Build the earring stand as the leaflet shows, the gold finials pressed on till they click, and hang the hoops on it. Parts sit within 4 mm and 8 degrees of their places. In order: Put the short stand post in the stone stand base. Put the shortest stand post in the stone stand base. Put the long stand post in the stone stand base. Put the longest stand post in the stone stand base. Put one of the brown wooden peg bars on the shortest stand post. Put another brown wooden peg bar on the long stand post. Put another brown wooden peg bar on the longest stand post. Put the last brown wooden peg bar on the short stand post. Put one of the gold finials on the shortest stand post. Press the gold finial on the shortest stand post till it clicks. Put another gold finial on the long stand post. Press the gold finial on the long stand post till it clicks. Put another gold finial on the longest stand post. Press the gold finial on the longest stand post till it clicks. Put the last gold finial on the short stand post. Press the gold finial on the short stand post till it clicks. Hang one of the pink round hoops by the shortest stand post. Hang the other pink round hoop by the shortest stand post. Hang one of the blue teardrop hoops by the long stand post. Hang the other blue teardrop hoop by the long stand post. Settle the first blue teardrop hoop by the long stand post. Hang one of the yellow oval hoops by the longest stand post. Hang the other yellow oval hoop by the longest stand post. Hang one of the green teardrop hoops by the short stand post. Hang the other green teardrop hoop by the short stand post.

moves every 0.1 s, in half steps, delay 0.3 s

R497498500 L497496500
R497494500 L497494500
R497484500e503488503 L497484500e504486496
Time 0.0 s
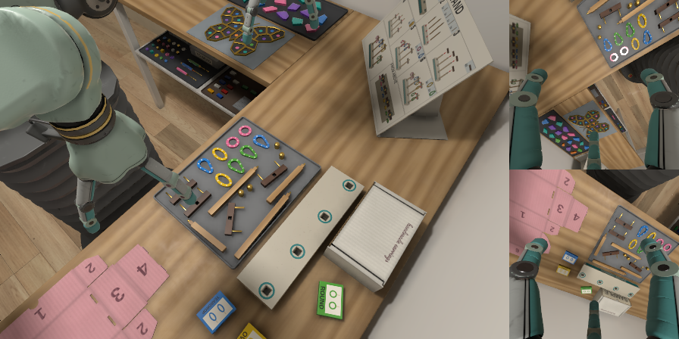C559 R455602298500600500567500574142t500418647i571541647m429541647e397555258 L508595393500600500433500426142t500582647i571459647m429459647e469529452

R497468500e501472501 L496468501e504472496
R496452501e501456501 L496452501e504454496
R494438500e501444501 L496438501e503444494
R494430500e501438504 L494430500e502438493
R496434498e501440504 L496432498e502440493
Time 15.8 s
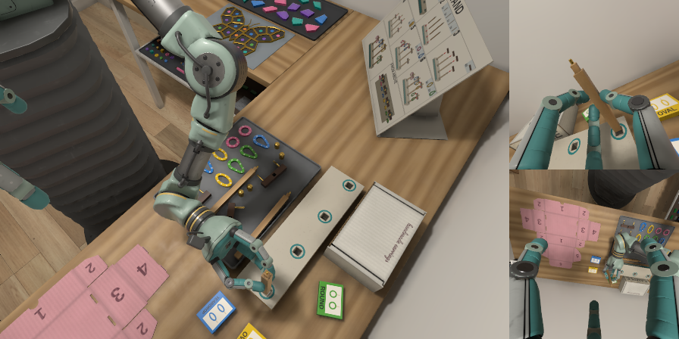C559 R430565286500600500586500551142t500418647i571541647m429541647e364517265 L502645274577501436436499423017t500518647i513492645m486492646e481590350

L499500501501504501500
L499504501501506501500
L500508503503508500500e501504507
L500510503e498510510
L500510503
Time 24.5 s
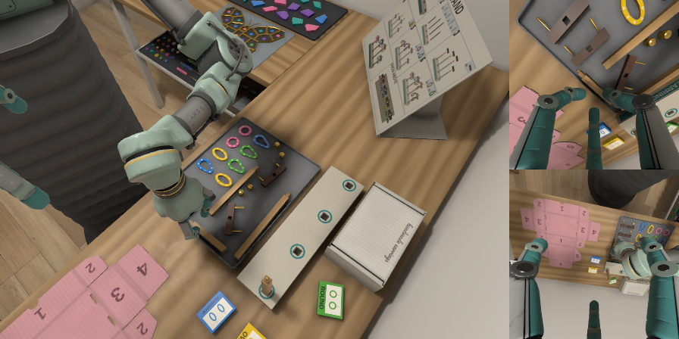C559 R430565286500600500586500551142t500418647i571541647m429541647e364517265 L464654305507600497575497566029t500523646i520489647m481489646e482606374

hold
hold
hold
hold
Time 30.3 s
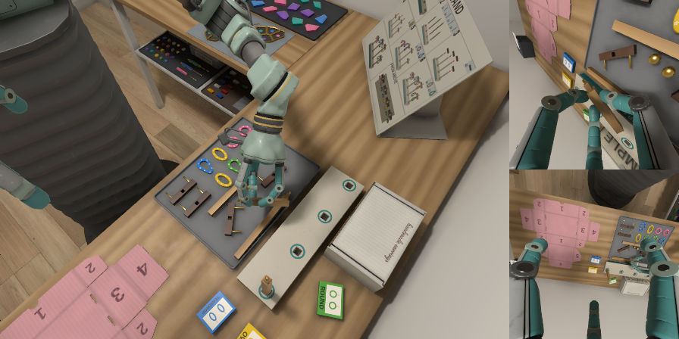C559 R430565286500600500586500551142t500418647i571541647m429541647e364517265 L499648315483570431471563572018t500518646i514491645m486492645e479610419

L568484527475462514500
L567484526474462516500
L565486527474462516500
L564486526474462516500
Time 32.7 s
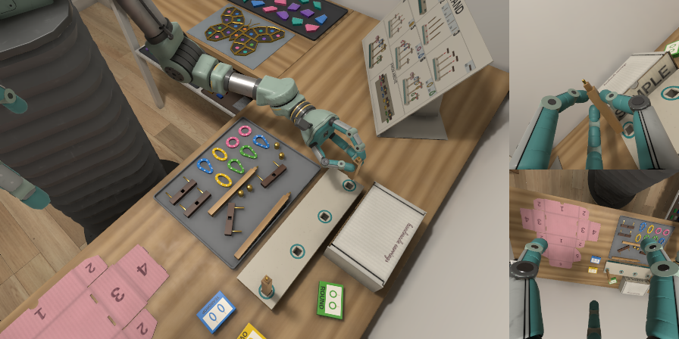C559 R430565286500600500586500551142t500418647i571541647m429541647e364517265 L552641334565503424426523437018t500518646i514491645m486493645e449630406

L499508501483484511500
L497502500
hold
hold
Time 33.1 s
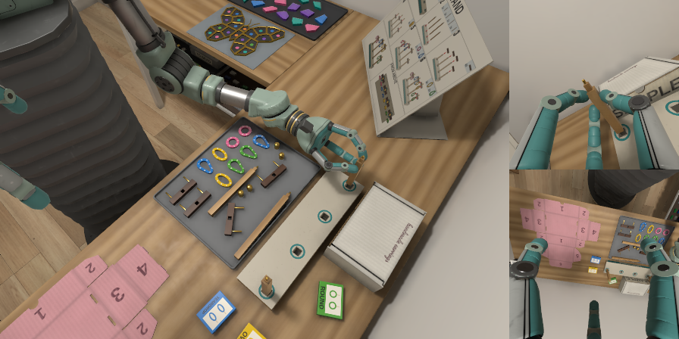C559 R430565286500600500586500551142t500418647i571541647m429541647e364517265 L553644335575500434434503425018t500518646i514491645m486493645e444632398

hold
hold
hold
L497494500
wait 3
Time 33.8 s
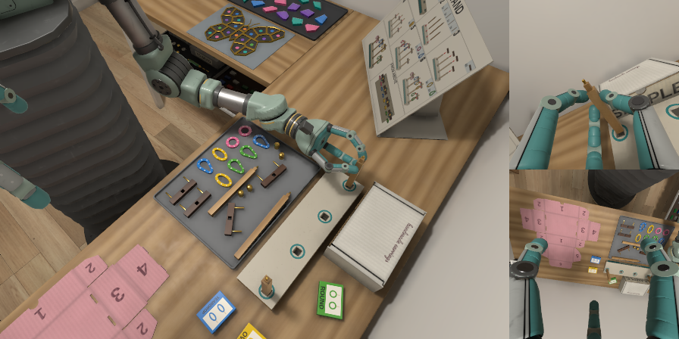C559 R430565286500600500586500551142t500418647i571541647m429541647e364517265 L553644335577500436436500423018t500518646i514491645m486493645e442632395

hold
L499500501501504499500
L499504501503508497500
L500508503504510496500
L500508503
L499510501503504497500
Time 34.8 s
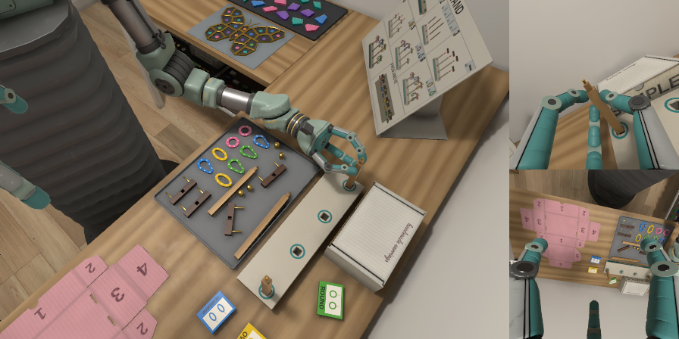C559 R430565286500600500586500551142t500418647i571541647m429541647e364517265 L554646335574500433433503426018t500518646i514491645m486493645e444632396

L496512501i501496503
L496512501t500500502i501495504m499498503
L499510501t500499501i500498501m501500501
L499508501t500498500i499501499m502501500
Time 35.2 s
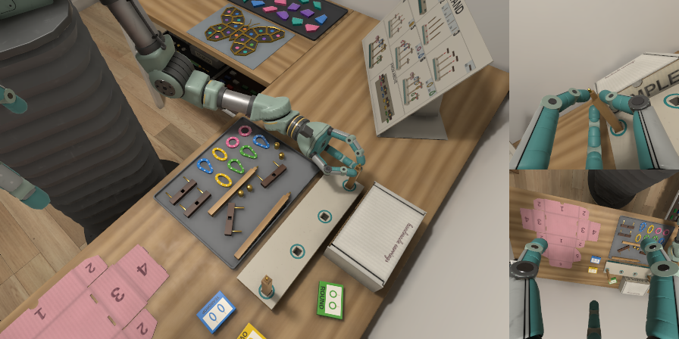C559 R430565286500600500586500551142t500418647i571541647m429541647e364517265 L554648335574500432432504426018t500518646i515492645m485492646e444632394

L499508501t500499499i499503498m501502498
Lt500499498i499504498
Lt500498497i499505497
L497498500t500497496i499506497m499502498
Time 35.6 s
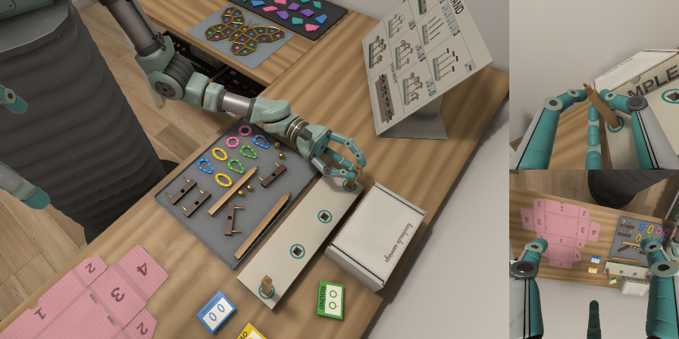C559 R430565286500600500586500551142t500418647i571541647m429541647e364517265 L554651335574500432432504427021t500518648i515489648m485490648e445631392

Lt500496496i499506497m499501499
Lt500494497i499506498
Lt500493499i499505500m500499501
Lt500502498i510498499m490494500
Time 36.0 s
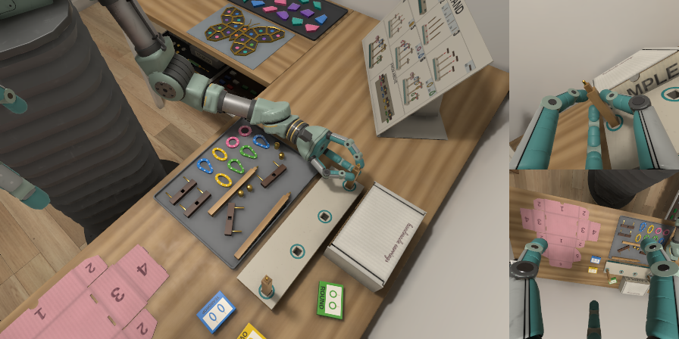C559 R430565286500600500586500551142t500418647i571541647m429541647e364517265 L554652335574500432432504426019t500519646i515491646m485492646e445631392

Lt500505498i512496498m488494499
Lt500509497m492496499
Li509495498m499500500
Lt500502502i500498502m503501501
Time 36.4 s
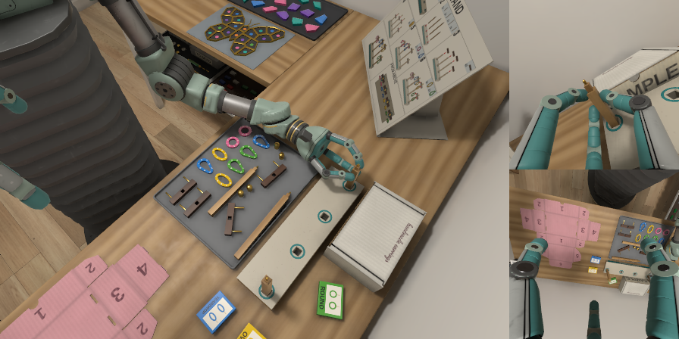C559 R430565286500600500586500551142t500418647i571541647m429541647e364517265 L554652335574500432432504426021t500519646i516492646m483490646e445631391

Li496499503
Lt500498503i494500503
Li495501501
Lt500499501
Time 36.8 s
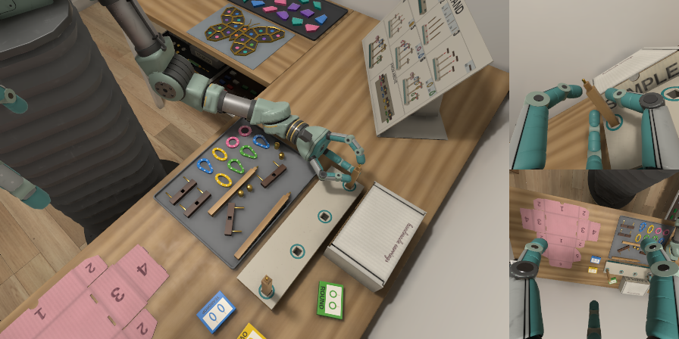C559 R430565286500600500586500551142t500418647i571541647m429541647e364517265 L554652335574500432432504426040t500527643i528487643m477487646e445631392

hold
hold
hold
hold
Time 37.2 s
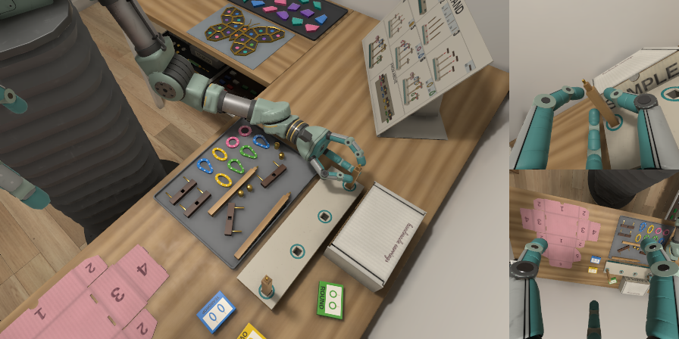C559 R430565286500600500586500551142t500418647i571541647m429541647e364517265 L554652335574500432432504426034t500525646i522488646m478488646e445631392

hold
hold
hold
hold
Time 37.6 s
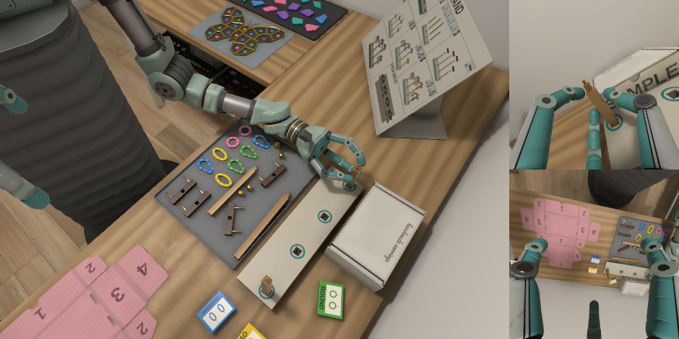C559 R430565286500600500586500551142t500418647i571541647m429541647e364517265 L554652335574500432432504426033t500525647i521488646m479488646e445631392

hold
hold
L482496513500502500500t500504500i503498500m497498500
L470494527503502500500
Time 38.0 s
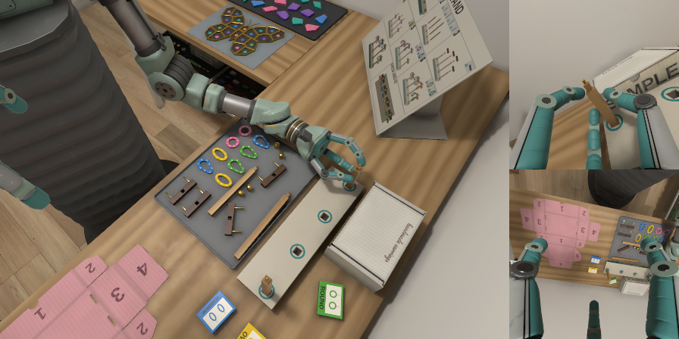C559 R430565286500600500586500551142t500418647i571541647m429541647e364517265 L554652335574500432432504426033t500525647i521488646m479488646e445631392

L462492535510506499500
L464484535519510497500
L470480527529516493500
L475480517534518490500
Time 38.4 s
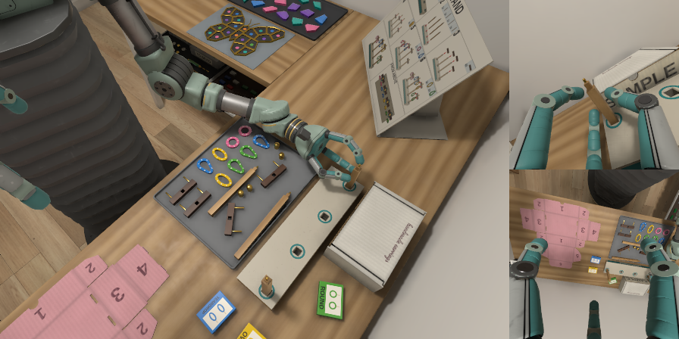C559 R430565286500600500586500551142t500418647i571541647m429541647e364517265 L552652336573500432432504427038t500527647i523487646m477487646e443632394

L476482506540520488500
L472484499540522485500
L466486493539524483500
L461490490538524482500
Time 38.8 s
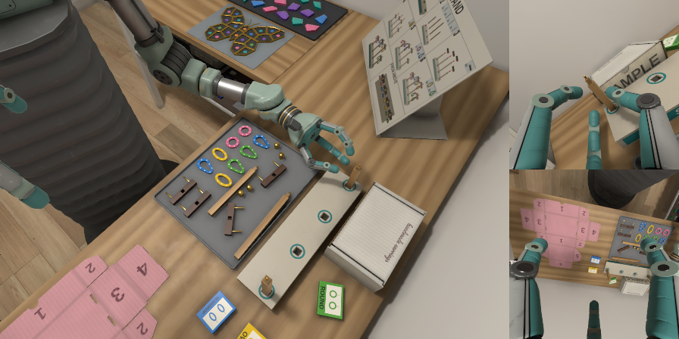C559 R430565286500600500586500551142t500418647i571541647m429541647e364517265 L547650341568508427427516433041t500529647i524486646m476486646e441632407

L458492487538524482500
L457496485538524479500
L460496485536524478500
L460498485535526476500
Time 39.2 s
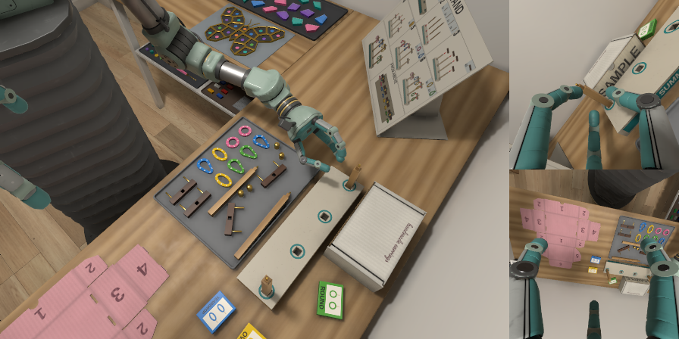C559 R430565286500600500586500551142t500418647i571541647m429541647e364517265 L542649340560519422422536449041t500529647i524486646m476486646e445629420

L461498484532526476500e509494513
L461498484532526476500
L461500484531526475500
L462498485531528475500
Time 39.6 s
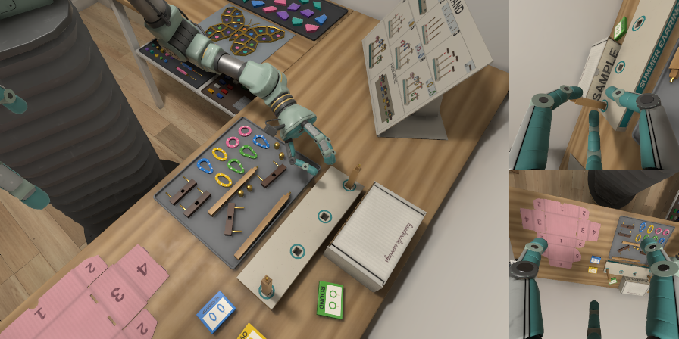C559 R430565286500600500586500551142t500418647i571541647m429541647e364517265 L535649338552529420422555469041t500529647i524486646m476486646e446627425

L464498487528528474500
L467498487528528474500
L467498487528528474500
L468496489527530473500
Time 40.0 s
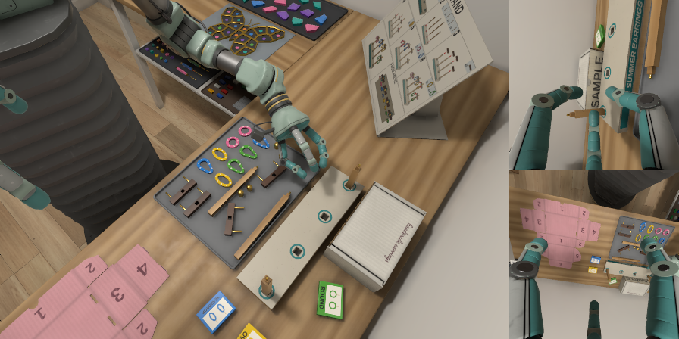C559 R430565286500600500586500551142t500418647i571541647m429541647e364517265 L529649335545536418429570492041t500529647i524486646m476486646e447626428

L469494490527530473500
L469494490527530473500
L471494492525530471500e526484511
L471494492524530473500e528482510
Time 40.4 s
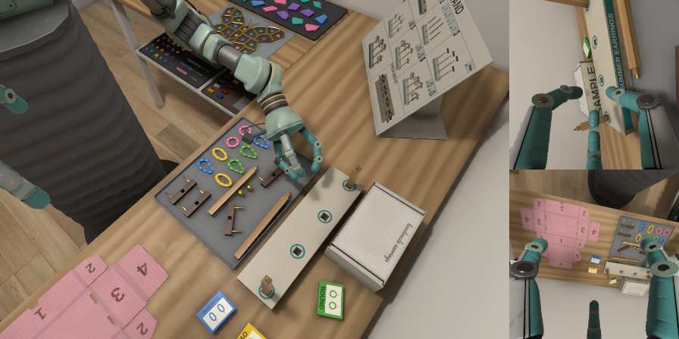C559 R430565286500600500586500551142t500418647i571541647m429541647e364517265 L524650333537543418441579515041t500529647i524486646m476486646e451624431

L472494493524532473500e531480510
L472492493524532473500
L472492493523532471500
L471492494521534473500
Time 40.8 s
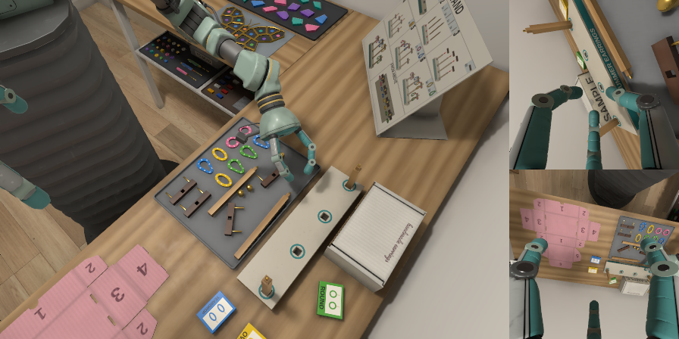C559 R430565286500600500586500551142t500418647i571541647m429541647e364517265 L519650332531549419459584535041t500529647i524486646m476486646e455621434

L472490496521534473500
L473490497521534473500
L475490496521534473500
L476492497521536470500
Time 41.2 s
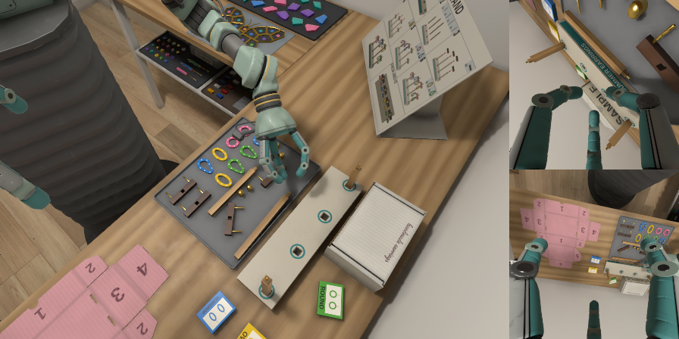C559 R430565286500600500586500551142t500418647i571541647m429541647e364517265 L514649330524555420480583552041t500529647i524486646m476486646e460617436

L476490497520536471500
L475490499520536471500e537472502
L475490499520536474500e537472499
L475490499518538473500e537472499
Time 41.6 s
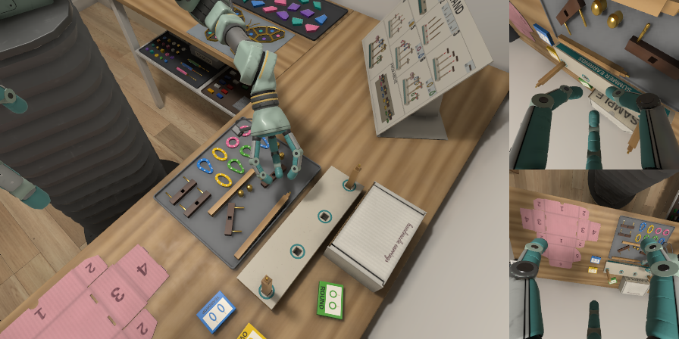C559 R430565286500600500586500551142t500418647i571541647m429541647e364517265 L510648330518561423505577563041t500529647i524486646m476486646e467612438

L476490500518538473500e538468498
L476490503518538473500e538468498
L476492503520538474500
L477492505518538475500
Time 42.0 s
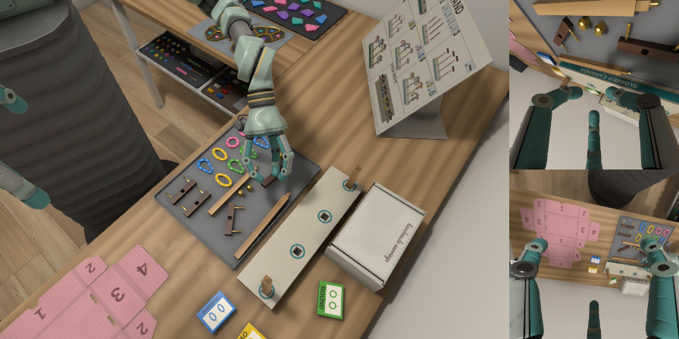C559 R430565286500600500586500551142t500418647i571541647m429541647e364517265 L506647330513567427531567567041t500529647i524486646m476486646e472607439

L477492505518538475500
L477492505518538475500
L477494505518538475500
L478494506517538477500
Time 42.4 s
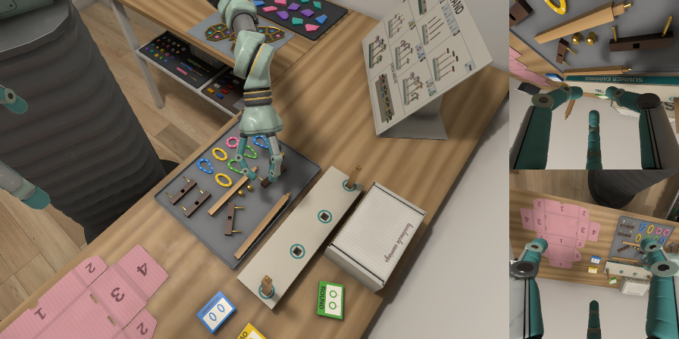C559 R430565286500600500586500551142t500418647i571541647m429541647e364517265 L503647330509573432555554564041t500529647i524486646m476486646e478602438

L478494506517540477500
L480494508517540477500e525478486
L481494509517540477500e523480484
L481496509518540478500e522484483
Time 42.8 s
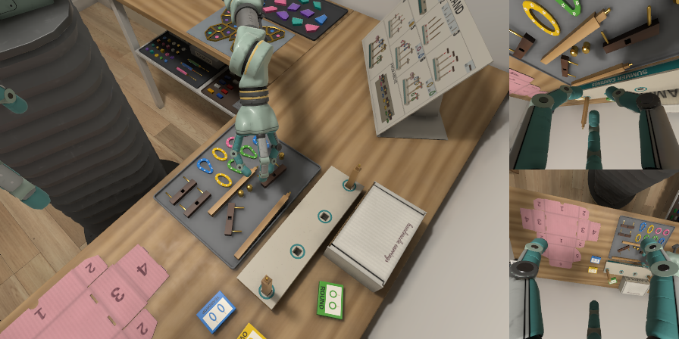C559 R430565286500600500586500551142t500418647i571541647m429541647e364517265 L499646331505578438575538554041t500529647i524486646m476486646e484596437

L481496509517540480500
L483498511518540478500
L483500511518542481500
L484500512519542480500
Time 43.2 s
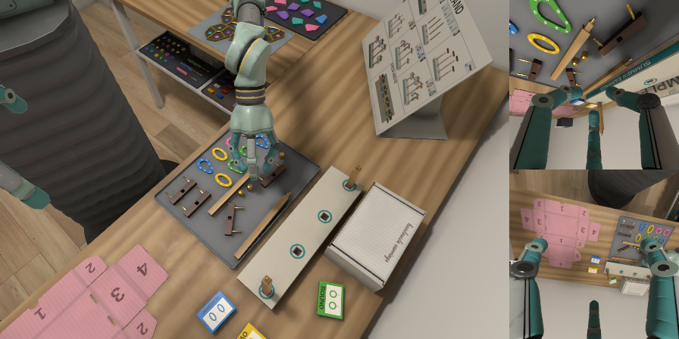C559 R430565286500600500586500551142t500418647i571541647m429541647e364517265 L496646333502583445589523538041t500529647i524486646m476486646e488592435

L485500511518542481500
L485502511519542482500
L487504512519542482500
L487504512521542484500
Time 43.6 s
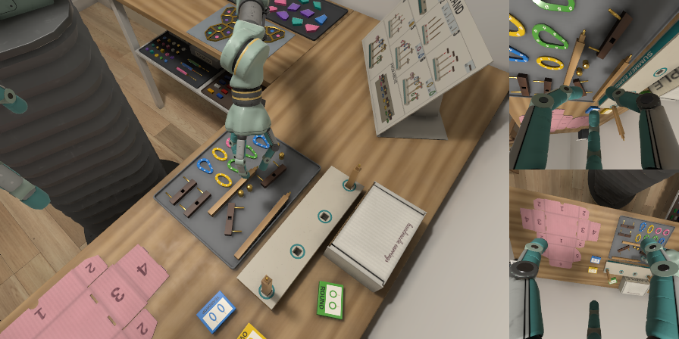C559 R430565286500600500586500551142t500418647i571541647m429541647e364517265 L494647335500588453598509517041t500529647i524486646m476486646e492589433

L487506512521542484500
L488506511520540487500
L491506508515528492500
hold
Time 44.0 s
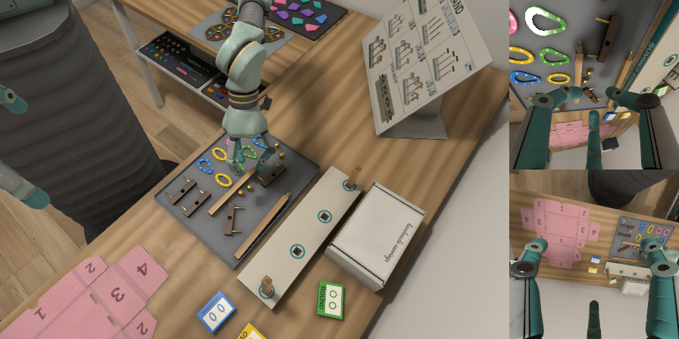C559 R430565286500600500586500551142t500418647i571541647m429541647e364517265 L492648337500593463600498494041t500529647i524486646m476486646e494588429

hold
hold
hold
hold
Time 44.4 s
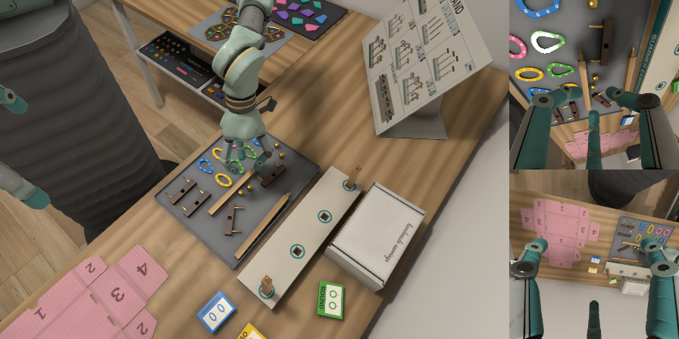C559 R430565286500600500586500551142t500418647i571541647m429541647e364517265 L491649338499596472597493475041t500529647i524486646m476486646e495588425

L496502504507514496500
L493508507515528492500
L492514510522538491500e502518463
L494516508524540491500
L494520505526540493500
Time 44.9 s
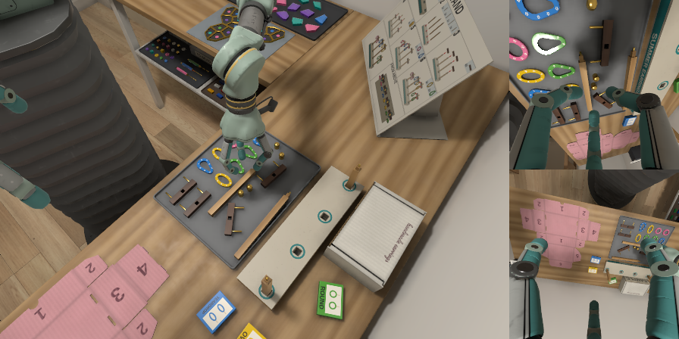C559 R430565286500600500586500551142t500418647i571541647m429541647e364517265 L491650339499596474596493472041t500529647i524486646m476486646e495588425

L496522504527540494500
L496524501526536496500
L497520500524530497500
L497514500517520498500
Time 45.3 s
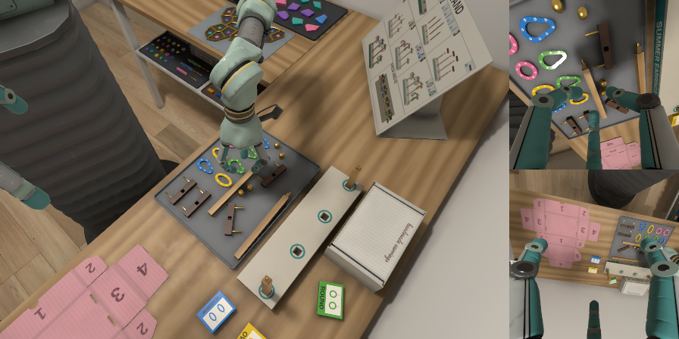C559 R430565286500600500586500551142t500418647i571541647m429541647e364517265 L490653340500599487586494450041t500529647i524486646m476486646e496590419

hold
hold
hold
hold
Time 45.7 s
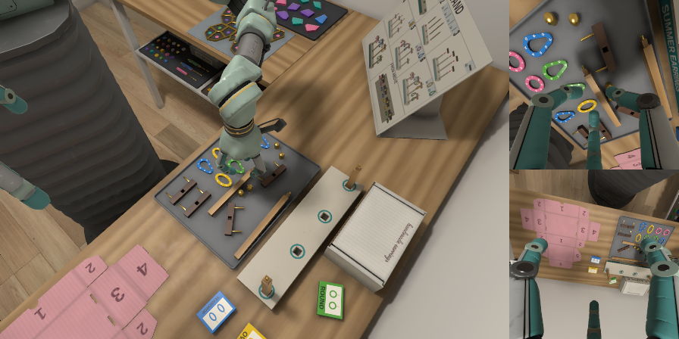C559 R430565286500600500586500551142t500418647i571541647m429541647e364517265 L490657341500600500577500436041t500529647i524486646m476486646e496593411

hold
hold
L497498500
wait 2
L496514501
L496528501
L496540501
L496540498
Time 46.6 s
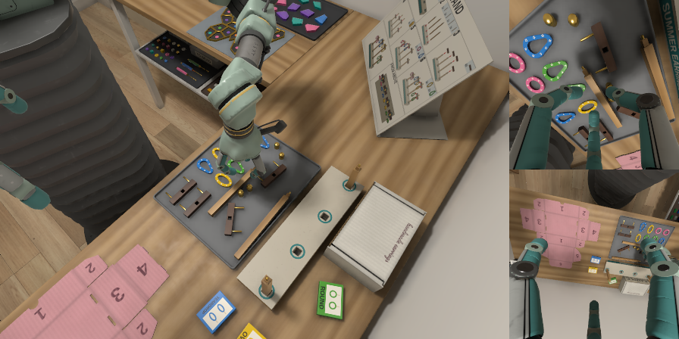C559 R430565286500600500586500551142t500418647i571541647m429541647e364517265 L490657341500600500576500435041t500529647i524486646m476486646e496593411

L497536500
L497530500
L497522500
L497518500
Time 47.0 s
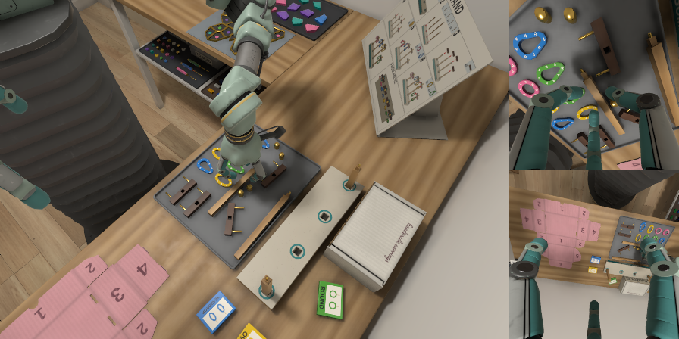C559 R430565286500600500586500551142t500418647i571541647m429541647e364517265 L490663341500600500576500435041t500529647i524486646m476486646e494596410

hold
hold
hold
hold
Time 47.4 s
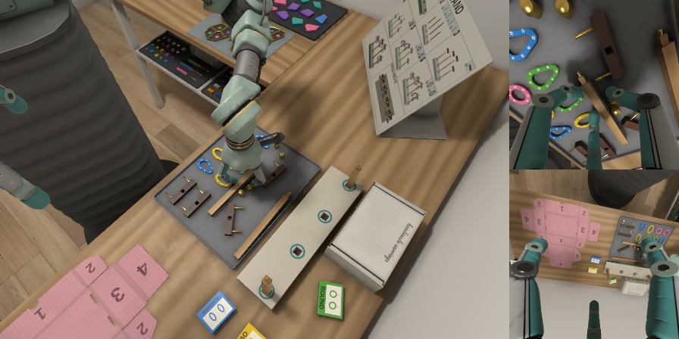C559 R430565286500600500586500551142t500418647i571541647m429541647e364517265 L490668340500600500576500435041t500529647i524486646m476486646e492598410

Lt500489500i491505500m509505500
hold
hold
hold
Lt500498500i498501500m503502500
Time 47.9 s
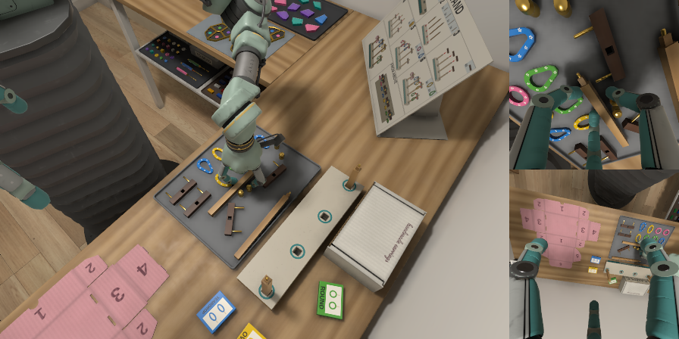C559 R430565286500600500586500551142t500418647i571541647m429541647e364517265 L490669340500600500576500435038t500527647i523487646m477487646e492599410

Lt500497499i498502500m504503500
Lt500496499i497503500m504504500
Lt500495498i496503500m504505500
Lt500494498i497504500
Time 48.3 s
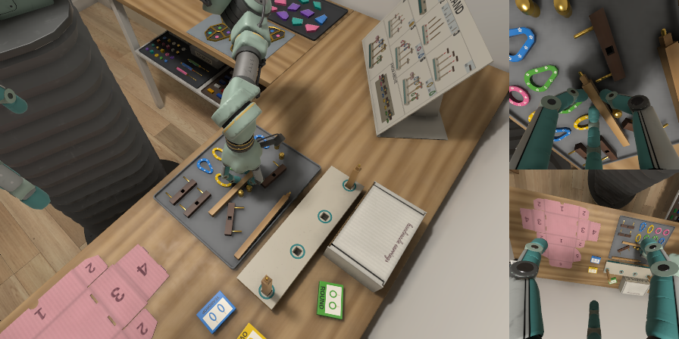C559 R430565286500600500586500551142t500418647i571541647m429541647e364517265 L490669340500600500576500435021t500518647i516490647m484490647e492599410

Lm502505498
Lt500493497i499503498m500504497
Li500503497m499504496
hold
hold
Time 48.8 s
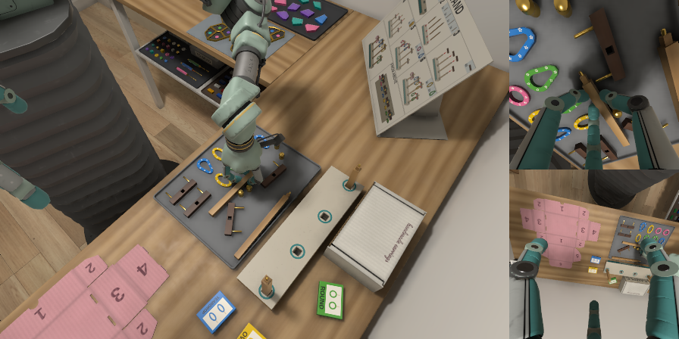C559 R430565286500600500586500551142t500418647i571541647m429541647e364517265 L490669341500600500576500435017t500518647i514492648m487492648e492599410

L497482500499502499500
L497468500
L501454499499508490500
L504450499498512483500
